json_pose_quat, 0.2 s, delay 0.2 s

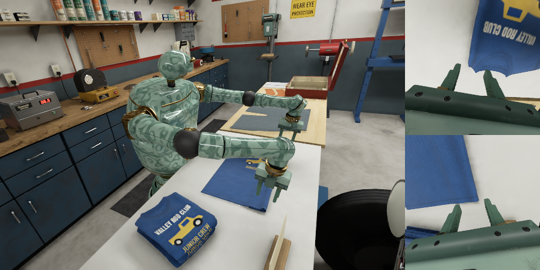R 627 -176 75, -16 0 -99, 99 0 -16, 50. L 624 264 75, -15 -1 -99, -99 0 15, 50. Base. Camera 732 -768 631, -46 77 -45, 88 48 -8
{"right": {"position": [0.627, -0.176, 0.075], "rotation": [0.057, -0.705, -0.705, 0.055], "gripper": 0.050}, "left": {"position": [0.624, 0.264, 0.075], "rotation": [0.057, 0.705, -0.706, -0.049], "gripper": 0.050}, "base": [0.000, 0.000, 0.000]}

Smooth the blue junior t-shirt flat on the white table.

{"right": {"position": [0.590, -0.176, 0.093], "rotation": [0.035, -0.706, -0.707, 0.033]}, "left": {"position": [0.586, 0.264, 0.092], "rotation": [0.034, 0.706, -0.707, -0.028]}}
